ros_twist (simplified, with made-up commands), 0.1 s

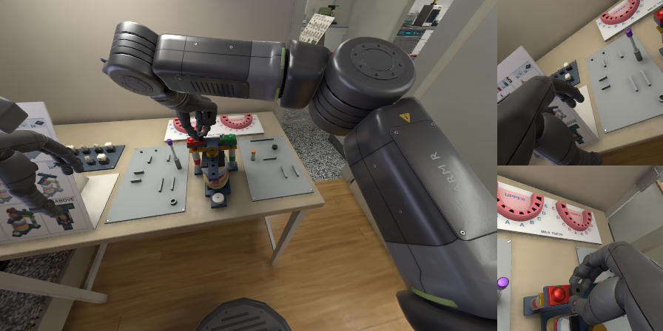R 565 34 978, 0 0 -100, 82 -57 0, 12, tips 13 33 124, 24 59 125, 5 60 125, -10 43 56, -22 42 50. L 394 248 1013, 1 0 -100, -99 -17 -1, 74, tips 15 -2 124, 24 -91 126, 7 -92 125, -10 -40 66, -21 -39 59. Base. Camera 171 -15 1250, 67 -16 -72, -20 -98 4

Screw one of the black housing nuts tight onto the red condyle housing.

right_twist: {linear: {x: 0.000, y: -0.006, z: -0.001}, angular: {x: 0.00, y: 0.00, z: 0.09}}
right_gripper: {position: 0.012}
right_thumb: {thumb_x: -0.003, thumb_y: -0.013, thumb_z: 0.001}
right_index: {index_x: 0.000, index_y: 0.000, index_z: 0.000}
right_middle: {middle_x: 0.000, middle_y: 0.000, middle_z: 0.000}
right_ring: {ring_x: 0.000, ring_y: 0.000, ring_z: 0.000}
right_little: {little_x: 0.000, little_y: 0.000, little_z: 0.000}
left_twist: {linear: {x: 0.000, y: 0.000, z: 0.000}, angular: {x: 0.00, y: 0.00, z: 0.00}}
left_gripper: {position: 0.075}
left_thumb: {thumb_x: 0.000, thumb_y: 0.000, thumb_z: 0.000}
left_index: {index_x: 0.000, index_y: 0.000, index_z: 0.000}
left_middle: {middle_x: 0.000, middle_y: 0.000, middle_z: 0.000}
left_ring: {ring_x: 0.000, ring_y: 0.000, ring_z: 0.000}
left_little: {little_x: 0.000, little_y: 0.000, little_z: 0.000}
cmd_vel: {linear: {x: 0.000, y: 0.000}, angular: {z: 0.00}}
